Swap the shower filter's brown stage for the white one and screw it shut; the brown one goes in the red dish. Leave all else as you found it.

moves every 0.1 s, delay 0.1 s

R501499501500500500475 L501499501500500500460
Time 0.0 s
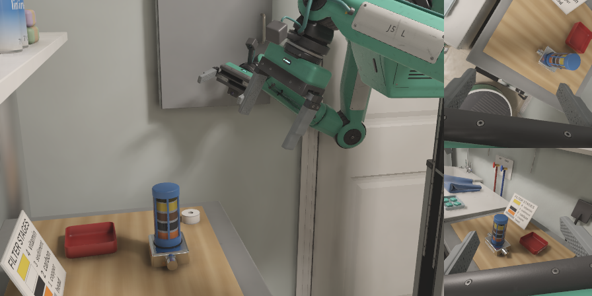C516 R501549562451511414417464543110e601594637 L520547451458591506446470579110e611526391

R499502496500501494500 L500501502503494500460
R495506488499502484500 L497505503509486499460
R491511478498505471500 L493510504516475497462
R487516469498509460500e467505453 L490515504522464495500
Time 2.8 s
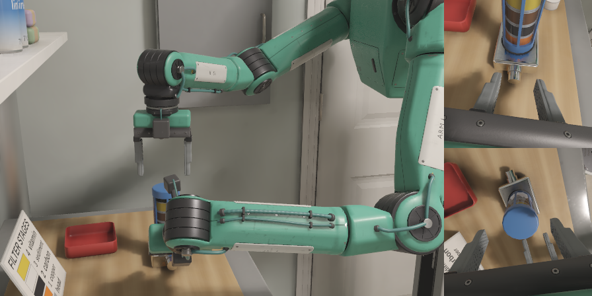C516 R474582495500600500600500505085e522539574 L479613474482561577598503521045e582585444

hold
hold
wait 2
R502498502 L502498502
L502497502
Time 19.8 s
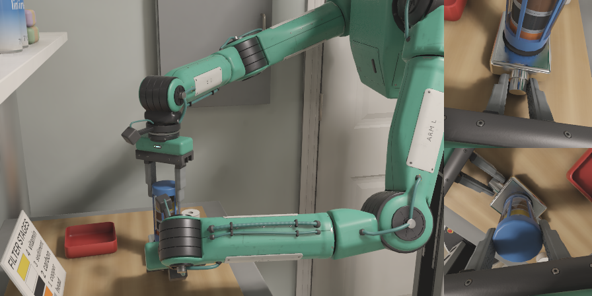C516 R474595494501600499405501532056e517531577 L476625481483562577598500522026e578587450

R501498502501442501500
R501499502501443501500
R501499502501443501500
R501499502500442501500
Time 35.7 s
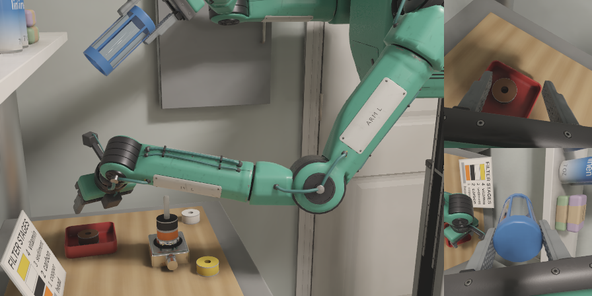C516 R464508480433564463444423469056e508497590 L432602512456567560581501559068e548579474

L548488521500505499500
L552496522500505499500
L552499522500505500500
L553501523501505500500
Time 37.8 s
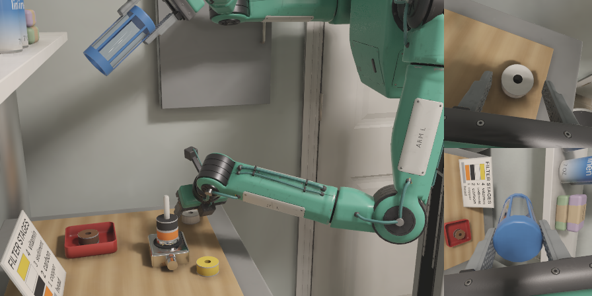C516 R464508480433564463444423469056e508497590 L482621540470567568591500541068e589596478

L499505507
hold
hold
L501498501500500500472
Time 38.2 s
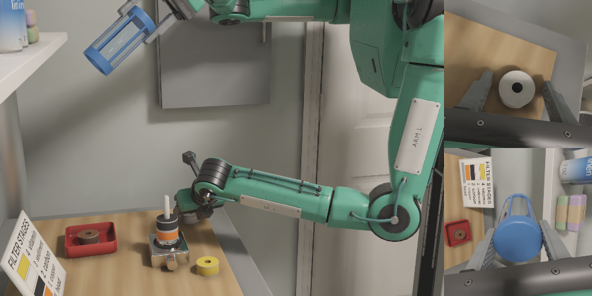C516 R464508480433564463444423469056e508497590 L481624543470567568591500541068e588596480

hold
L500499501
hold
hold
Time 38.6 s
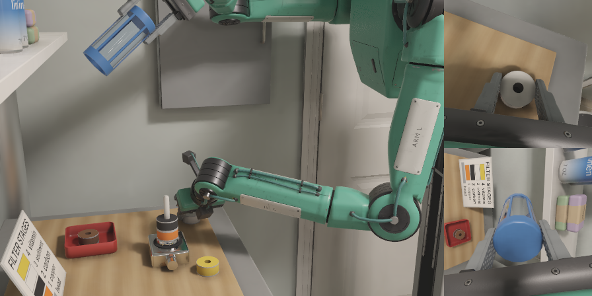C516 R464508480433564463444423469056e508497590 L481624543470567568591500541044e587596480

L501499500500500500496
hold
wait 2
L501488501
L500475499
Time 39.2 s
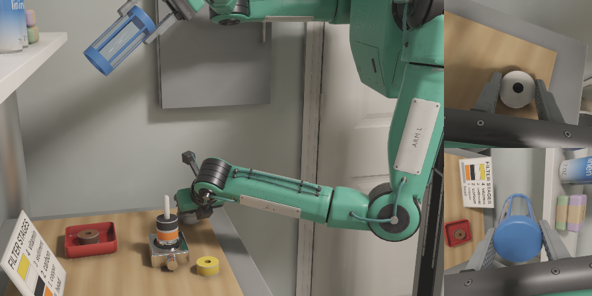C516 R464508480433564463444423469056e508497590 L481624543470567568591499541044e587596480

L498461490500497500500
L495454480500494500500e493498490
L493451471500492500500e492497487
L492453465500490500500e491496487
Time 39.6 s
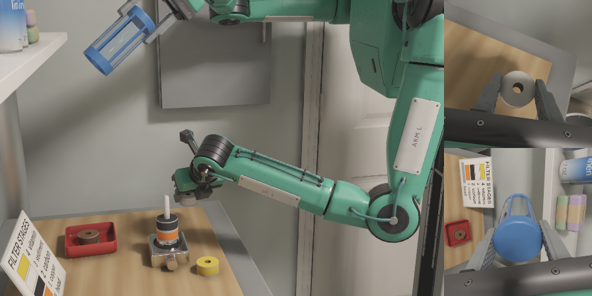C516 R464508480433564463444423469056e508497590 L480607537466567566589499546044e586596478

L491457462500489500500
L491459460500489501500
L490465456500490501500
L490472452499490500500
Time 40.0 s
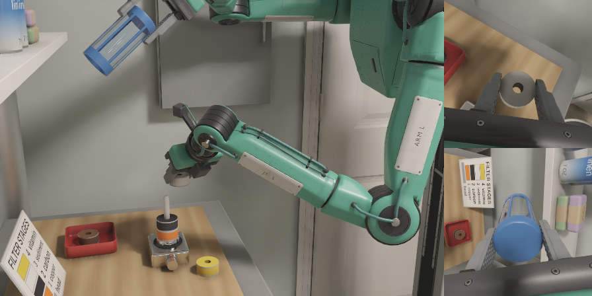C516 R464508480433564463444423469056e508497590 L476590520456567560581500559044e583594473

L490479451500490500500
L491487454500491500500
L494500469500494500500
L497510485499497500500
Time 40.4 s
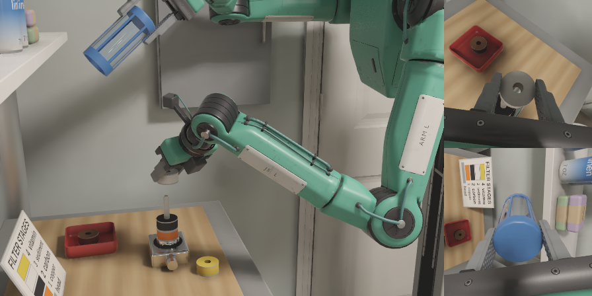C516 R464508480433564463444423469056e508497591 L471583500449567554572499569044e581592466

L500510496
hold
hold
hold
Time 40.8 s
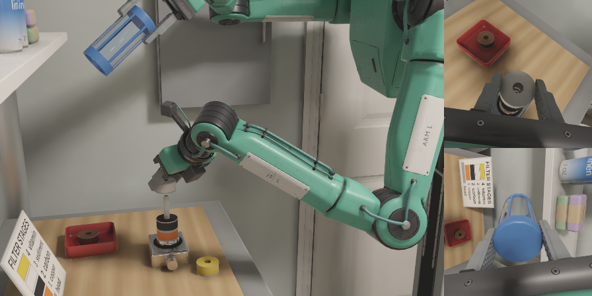C516 R464508480433564463444423469056e508497591 L471586497448567553571500570044e582593465

L501503502
L502507502
L502509502
L502510501e504501498
L502513501
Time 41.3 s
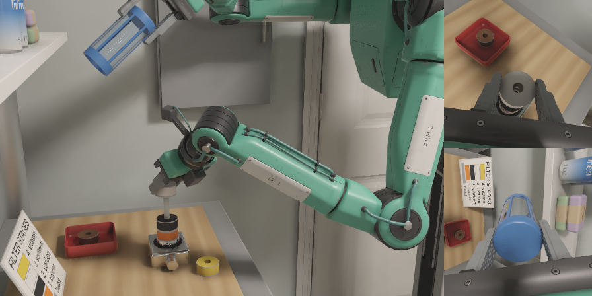C516 R464508480433564463444423469056e508497591 L471589498448567553571500570044e584593465

L501516501
L501519501
L501521501
L502518501
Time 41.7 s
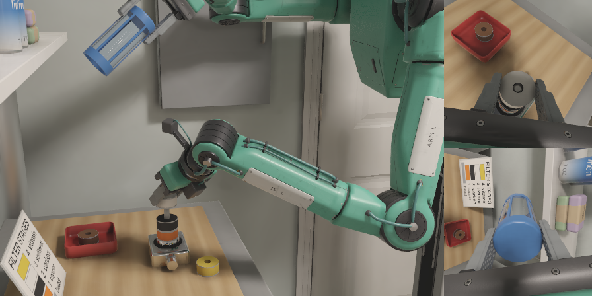C516 R464508480433564463444423469056e508497591 L471596498448567553571500570044e586594465

L502513501500500501520
L501506501
L501501501
hold
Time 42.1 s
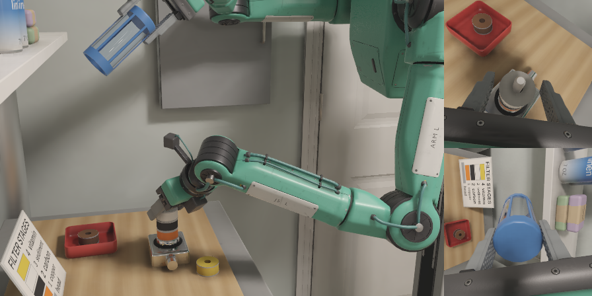C516 R464508480433564463444423469056e508497591 L471602498448567553571500570064e589594466

L501499501
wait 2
L505489497
L511482491500500500504
L523489481500498500500
